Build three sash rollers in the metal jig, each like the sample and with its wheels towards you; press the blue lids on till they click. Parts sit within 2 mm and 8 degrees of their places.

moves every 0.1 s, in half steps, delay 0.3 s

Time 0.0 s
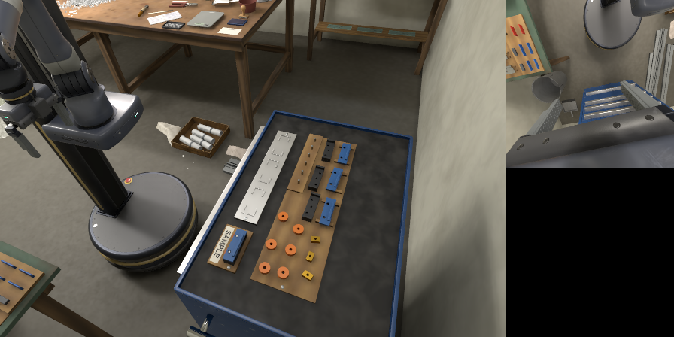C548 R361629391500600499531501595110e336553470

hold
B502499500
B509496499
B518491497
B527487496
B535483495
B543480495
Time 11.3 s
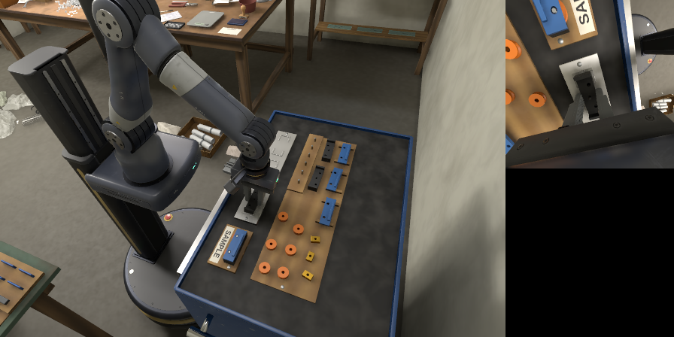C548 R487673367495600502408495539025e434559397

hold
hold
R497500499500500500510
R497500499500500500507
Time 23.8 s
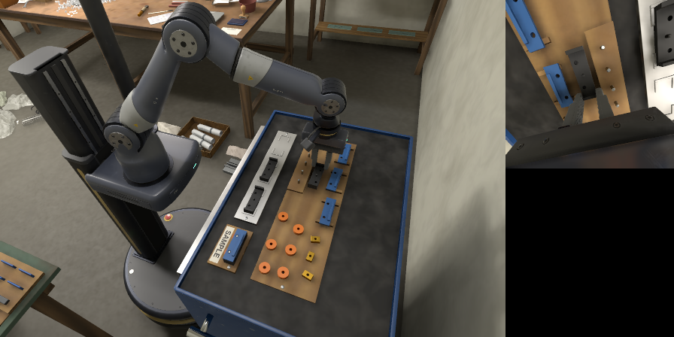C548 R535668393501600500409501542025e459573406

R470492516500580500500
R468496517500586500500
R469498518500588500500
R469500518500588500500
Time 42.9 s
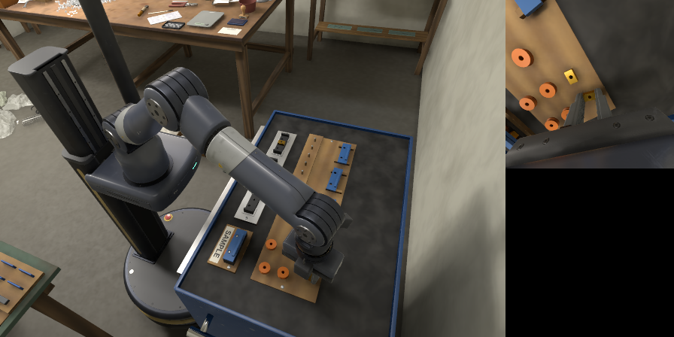C548 R516674314501600499581499441021e456588367

R489482534500498500500
R483490564500494500500
R478490592500492500500
R474492609500490500500
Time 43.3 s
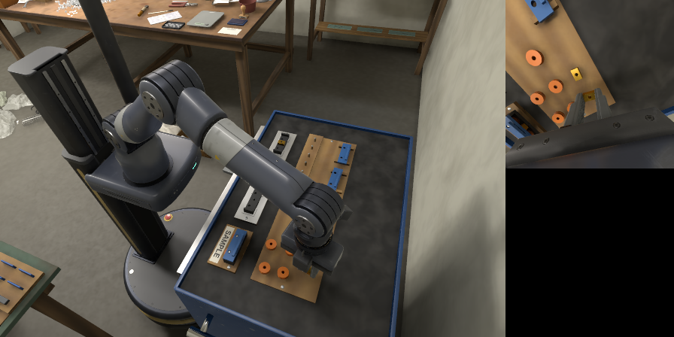C548 R515668319501600499582499442021e453583370

R474496612500490500500
R472498613500490500500
R472498613502492499500
R473498610503492501500
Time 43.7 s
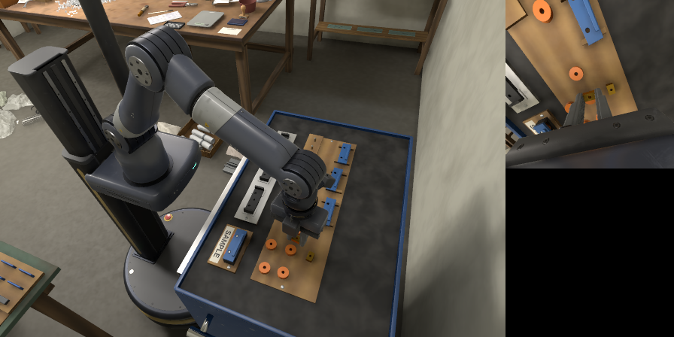C548 R511667340501600499585498448021e447571383

R471498611501490502500
R473500610500490500500
R473500610502492499500
R473498607503492501500
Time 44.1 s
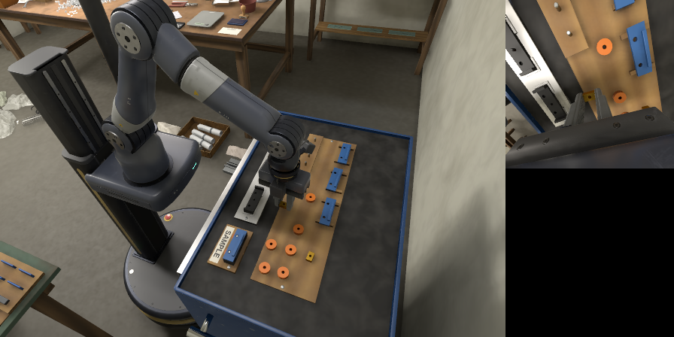C548 R505667365501600499589499454021e440563396

R475498599501492502500
R481500576500494500500
R487502545502496499500
R493500519
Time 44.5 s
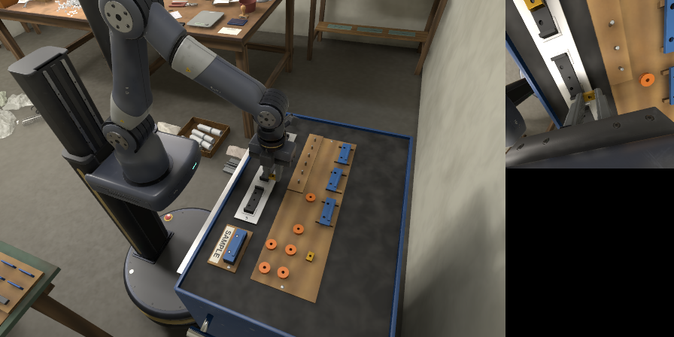C548 R500668388501600499591499460021e434558406

hold
hold
hold
hold
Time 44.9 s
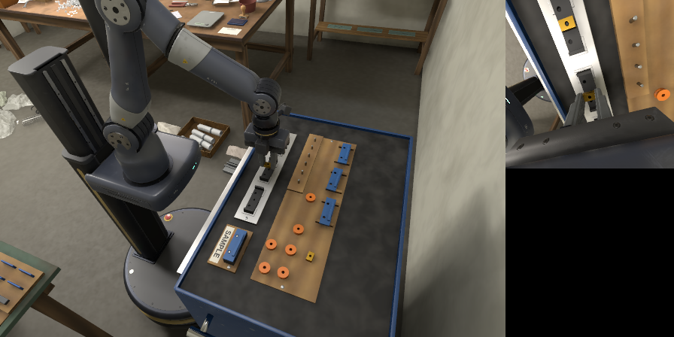C548 R498668394501600500592499461021e432557408

hold
R499500498
R501500497
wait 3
R497504499
